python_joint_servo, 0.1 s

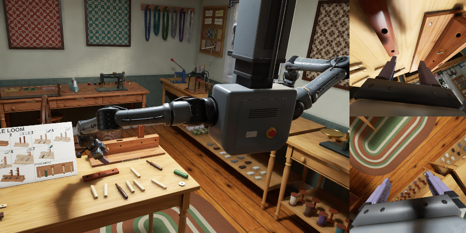R joints 7 123 -5 111 -70 31 -131, 383 -508 382, 14 5 -99, 91 -41 10, 94. L joints 60 80 -86 70 -40 38 -6, 475 564 100, 41 -50 -76, 89 3 45, 58. Torso joints 692. Base. Camera -929 682 836, 89 -33 -33, -33 -94 6
right.servo_j([0.127, 2.146, -0.092, 1.933, -1.224, 0.547, -2.283])
right.gripper.move(0.094)
left.servo_j([1.044, 1.402, -1.503, 1.218, -0.703, 0.663, -0.109])
left.gripper.move(0.058)
torso.move(0.692)
base.move(0.000, 0.000, 0.000)

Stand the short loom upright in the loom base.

left.servo_j([1.123, 1.323, -1.549, 1.047, -0.919, 0.719, -0.157])
